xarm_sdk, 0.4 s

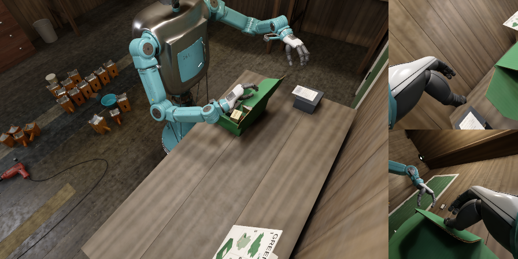R 545 -41 1055, 44 83 -34, 16 30 94, 20, tips 16 28 124, 21 62 125, 4 64 125. L 616 228 1074, 50 -28 -82, -78 28 -56, 63, tips 15 -8 124, 21 -86 126, 4 -87 126. Base. Camera 910 -765 1804, -46 42 -79, 75 66 -9
right.set_servo_cartesian([544.9, -40.8, 1054.7, 109.9, 0.1, 152.4])
right.set_gripper_position(177)
right.move_thumb(16.1, 27.9, 123.9)
right.move_index(20.7, 62.3, 125.0)
right.move_middle(4.4, 63.6, 125.1)
left.set_servo_cartesian([615.7, 228.1, 1074.4, -145.5, -4.8, -112.8])
left.set_gripper_position(555)
left.move_thumb(14.9, -8.4, 124.5)
left.move_index(20.9, -85.7, 125.7)
left.move_middle(4.1, -86.5, 125.6)
base.move(0.0, 0.0, 0.0)

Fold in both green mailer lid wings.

right.set_servo_cartesian([528.1, -85.9, 1112.3, 110.6, -0.2, 151.6])
right.set_gripper_position(297)
right.move_thumb(14.8, 23.4, 124.4)
right.move_index(20.7, 70.5, 125.5)
right.move_middle(4.4, 69.6, 125.3)
left.set_servo_cartesian([615.3, 227.6, 1074.5, -145.5, -4.7, -112.8])
left.set_gripper_position(552)
left.move_thumb(15.0, -8.2, 124.4)
left.move_index(20.9, -85.9, 125.7)
left.move_middle(4.1, -86.3, 125.6)
base.move(0.0, -0.2, 0.0)
